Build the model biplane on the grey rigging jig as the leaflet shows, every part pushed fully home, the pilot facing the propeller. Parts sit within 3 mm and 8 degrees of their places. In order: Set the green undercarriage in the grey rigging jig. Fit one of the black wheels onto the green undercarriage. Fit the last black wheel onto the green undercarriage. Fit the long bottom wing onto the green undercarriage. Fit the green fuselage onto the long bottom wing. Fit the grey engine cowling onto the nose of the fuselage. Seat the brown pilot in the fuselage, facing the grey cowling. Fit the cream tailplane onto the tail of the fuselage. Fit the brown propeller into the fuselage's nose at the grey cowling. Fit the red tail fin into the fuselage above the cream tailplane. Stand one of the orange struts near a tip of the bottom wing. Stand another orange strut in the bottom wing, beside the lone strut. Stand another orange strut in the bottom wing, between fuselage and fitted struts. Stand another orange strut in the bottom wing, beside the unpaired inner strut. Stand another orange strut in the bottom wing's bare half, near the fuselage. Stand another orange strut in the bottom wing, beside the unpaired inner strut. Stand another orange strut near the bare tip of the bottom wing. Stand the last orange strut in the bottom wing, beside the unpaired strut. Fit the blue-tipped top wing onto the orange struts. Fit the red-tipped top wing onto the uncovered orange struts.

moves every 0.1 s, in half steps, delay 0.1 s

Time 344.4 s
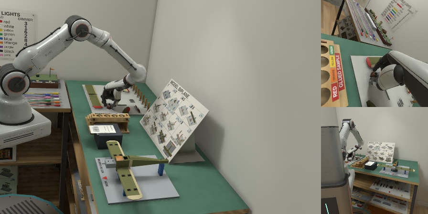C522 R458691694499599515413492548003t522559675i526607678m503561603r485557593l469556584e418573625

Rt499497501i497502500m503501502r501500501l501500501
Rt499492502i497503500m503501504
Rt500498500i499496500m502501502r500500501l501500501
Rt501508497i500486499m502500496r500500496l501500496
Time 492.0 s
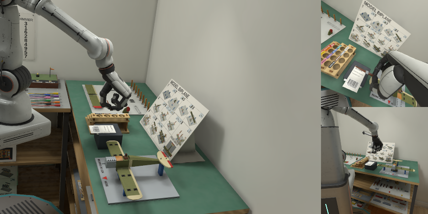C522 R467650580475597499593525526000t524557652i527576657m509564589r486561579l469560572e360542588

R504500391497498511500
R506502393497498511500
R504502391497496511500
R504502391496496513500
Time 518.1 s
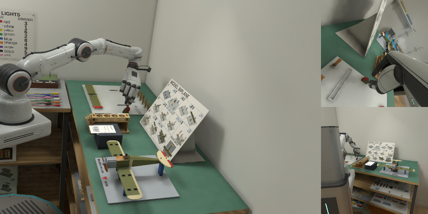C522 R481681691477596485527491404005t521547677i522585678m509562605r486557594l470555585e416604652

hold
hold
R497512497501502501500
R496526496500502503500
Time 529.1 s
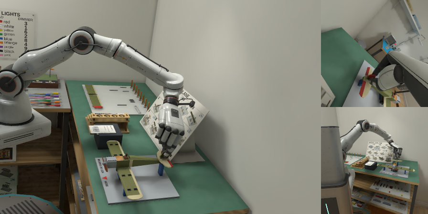C522 R531670547479597485525491404000t522556676i523575678m509564589r485561579l469559572e433577587

R497500500
hold
hold
hold
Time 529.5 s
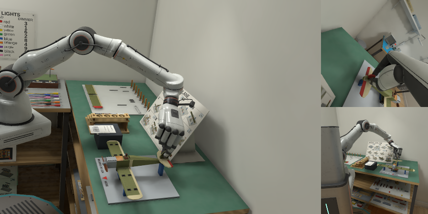C522 R531671547479597485525491404000t522556676i523575678m509564589r485561579l469559572e433577587

hold
R497500500
R499504501
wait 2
R497498500
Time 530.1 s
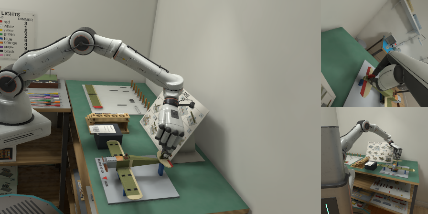C522 R531671547479597485525491404000t522556676i523575678m509564589r485561579l469559572e433578587

hold
Rt505518494
hold
hold
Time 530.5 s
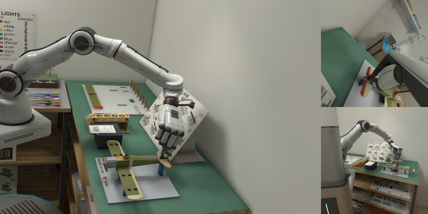C522 R531671547479597485525491404000t522556676i523575678m509564589r485561579l469559572e433578587

hold
R499500499
hold
hold
hold
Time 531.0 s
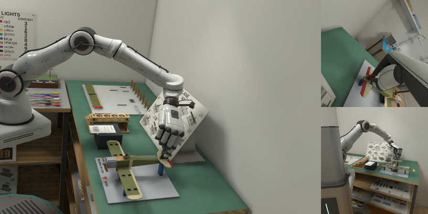C522 R531672547479597486525491404000t522556676i524575678m509564589r485561579l469559572e433578587

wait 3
R499500499
R499500496500502500500
R500500494
R499500496499502499500
hold
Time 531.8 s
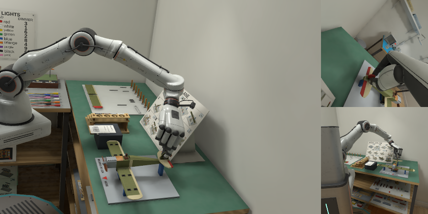C522 R532672546479597485524491403000t522556676i524575678m509564589r485561579l469559572e434579587

hold
Rt503514496i502486495
Rt501505499i501495499
Rt500499500i500501500
Ri500501500
Rt501499499i500502499
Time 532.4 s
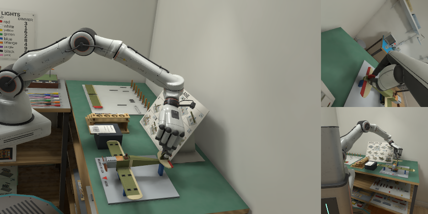C522 R532672546480597485524490403000t521554677i523577679m509564589r485561579l469559572e434579587

Rt501498500i500502500
Rt500495500i499507500m500499503r500499502l500499502
Rt500492500i499508500m500500503
Rt500495500m500499509r500497508l501497507
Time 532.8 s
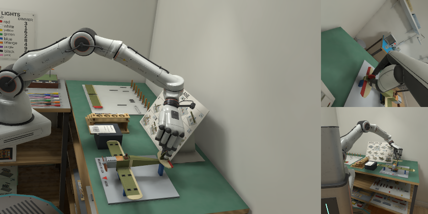C522 R532672546479597485524490403003t522549677i523582678m509563592r485560581l468558573e434579587

Rt500499500i499503500m500499506r500498505l501499504
Rm500500504r501496506l501498507
Rm500500503r501498505l501499506
Rm500500503l501499505
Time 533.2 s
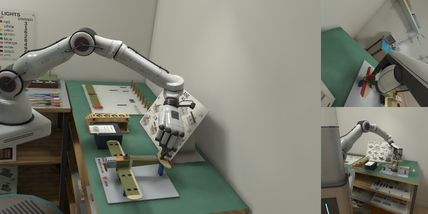C522 R532672546479597485524490403005t522547677i522585678m509562598r486556589l469555582e434579587

Rm500500503r500500503
Rm500500503r499501502l500500501
R497494500m500500503
R497480500m500500503r500501502
R499460501m500500503
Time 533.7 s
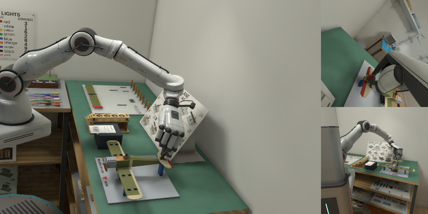C522 R532671546479597485524490403005t522548677i522585678m509562603r486557593l469555584e433578587

R497434506501498501500
R494422514503494503500
R489440540506482506500
R484474566507472510500
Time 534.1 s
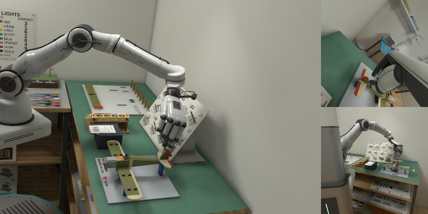C522 R531657549479597486528492404005t522548677i522585678m509562605r486557594l469555584e429572588

R484492581508466511500
R484498581510466510500
R482498581510466510500
R482498581510466510500
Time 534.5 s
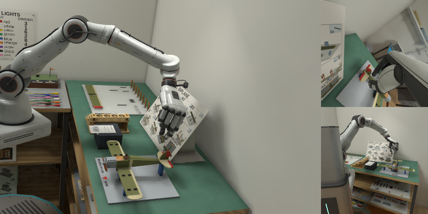C522 R528656566474596486551501414005t522548677i522585678m509562605r486557594l469555584e422566593

R483498579513466510500
R483498579513466510500
R482498581511466508500
R480498582511466508500
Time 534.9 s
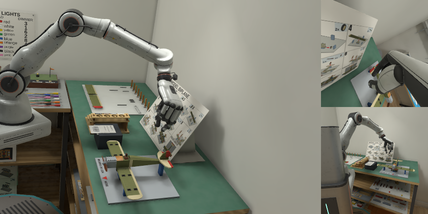C522 R524656583471595485572512431005t522548677i522585678m509562605r486557594l469555584e417562596

R482498581511466508500
R483498579510466507500
R482498583510466507500
R482498583508466506500
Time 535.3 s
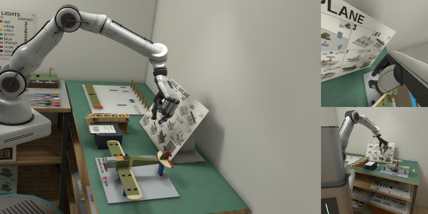C522 R520656601469594483586520454005t522548677i522585678m509562605r486557594l469555584e412559600

R482498583510466504500
R479498586510464504500
R479496583508464503500
R479498586508464503500
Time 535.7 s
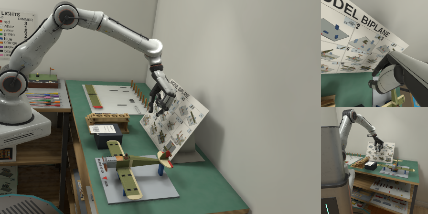C522 R516656620470593479595526480005t522548677i522585678m509562605r486557594l469555584e409557603

R480498585508464503500
R480498585508464500500
R480498585508466500500
R479498586508466500500
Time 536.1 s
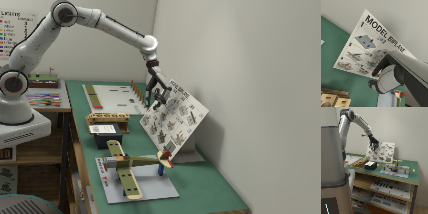C522 R513656639476594476596527508005t522548677i522585678m509562605r486557594l469555584e406556607

R477498588507464499500
R479496586508464497500
R479498586508464497500
R479498589507464496500
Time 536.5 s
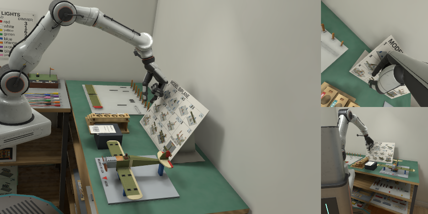C522 R509656658484595474590525536005t522548677i522585678m509562605r486557594l469555584e404556611

R476498589507464493500
R476498592507464493500
R476498589507466493500
R477500593508466492500
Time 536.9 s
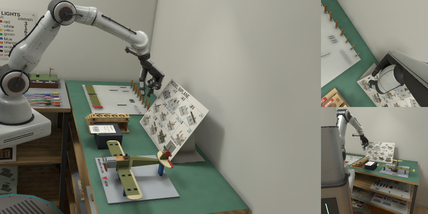C522 R504656678495596474578520560005t522548677i522585678m509562605r486557594l469555584e403557615

R476498595508464492500
R474498593507464490500
R474498593507466487500
R476500595507466487500
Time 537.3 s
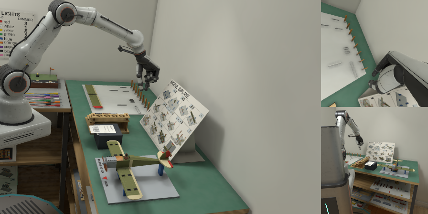C522 R500656699509597477560513579005t522548677i522585678m509562605r486557594l469555584e402559621

R476500595508466489500
R476500595509466486500
R477498596509468483500
R473500600509468483500
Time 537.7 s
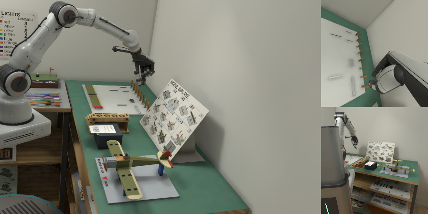C522 R495656721524596486538504592005t522548677i522585678m509562605r486557594l469555584e402563628

R474500599509468483500
R474500602509468483500
R476500600509470483500
R474502602509470480500
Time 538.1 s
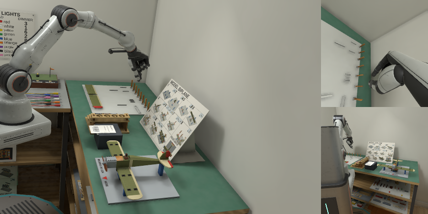C522 R490656744538592497515497599005t522548677i522585678m509562605r486557594l469555584e402569636

R474502602510472479500
R474500602509472477500
R476500600509474477500
R476502600510474479500
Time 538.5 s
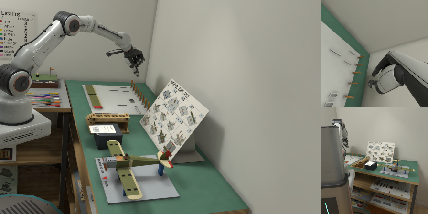C522 R485656767552585510493493599005t522548677i522585678m509562605r486557594l469555584e402577646

R476506600510474479500
R477512596509476480500
R479528583507478482500
R484546566507482484500
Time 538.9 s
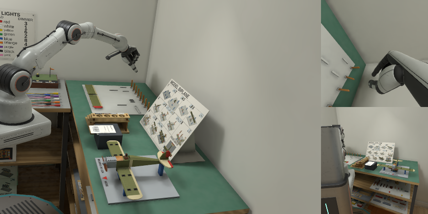C522 R480658789561576523474491596005t522548677i522585678m509562605r486557594l469555584e402592656

R491558542507488490500
R496562524506492494500
R500556511
R501542504
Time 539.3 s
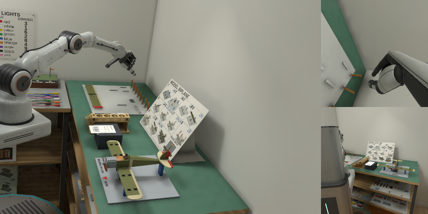C522 R478671798564571530466491594005t522548677i522585678m509562605r486557594l469555584e403602660

R501522499
hold
hold
hold
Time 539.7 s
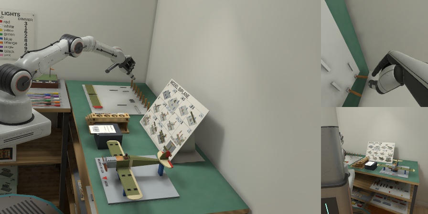C522 R478675798564571531466490593005t522548677i522585678m509562605r486557594l469555584e404603661

hold
hold
R501498496
R503498494
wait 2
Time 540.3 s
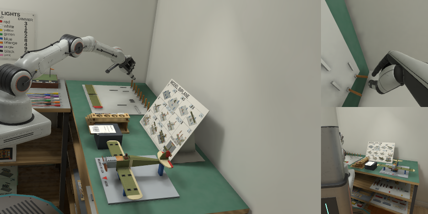C522 R479675798564571531466490593005t522548677i522585678m509562605r486557594l469555584e404603660

hold
R497508500500498500500
R496520501
R497530500
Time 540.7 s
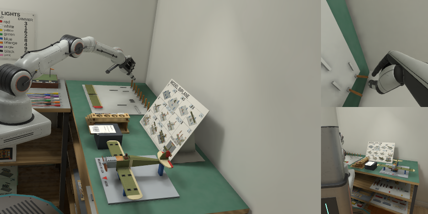C522 R479678798563571531465490593005t522548677i522585678m509562605r486557594l469555584e404605661

R499528499
R500524497
R500518497
hold
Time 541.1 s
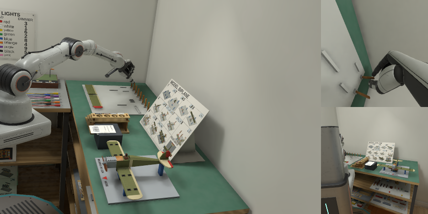C522 R478683799563571531465490593005t522548677i522585678m509562605r486557594l469555584e404608662

hold
hold
Rt500502500i501497500
Rt500505500i501495500
Ri501495500
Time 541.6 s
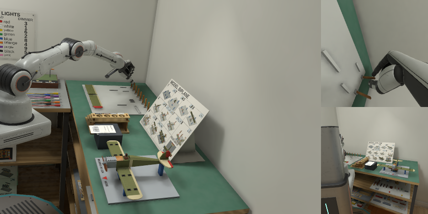C522 R478683799563571531465490593003t522549677i523584678m509562605r486557594l469555584e404608662

R499498496t499504500i500495500
Rt499504500i500495500
Rt500504500i500494500
Rt501500500i500497500
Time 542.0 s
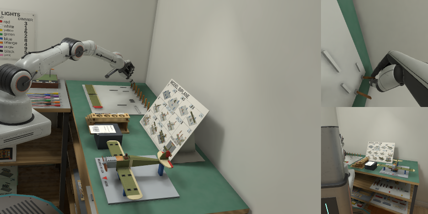C522 R478684799563571531465490593000t521554677i523578679m509562605r486557594l469555584e404608662

Rt501506498i501493497m500500499r500500498l501500499
Rt501513495i502487494m500499495r500500496l501501496
Rt502519493i503484493r500500496
Rt502517494m500500495r500500496l501501496
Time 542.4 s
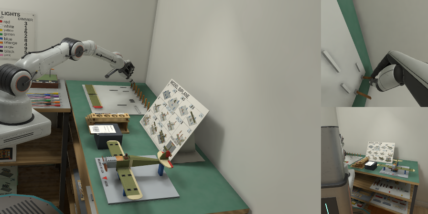C522 R478684799563571531465490593000t521555676i523576678m509561602r486557591l470556582e404608662

R500496497m500500495r500500496l501501497
R500486497r500500496l501501497
R500470497m500500496r500501496l500501497
R500448497m500500496r500501496l500501497
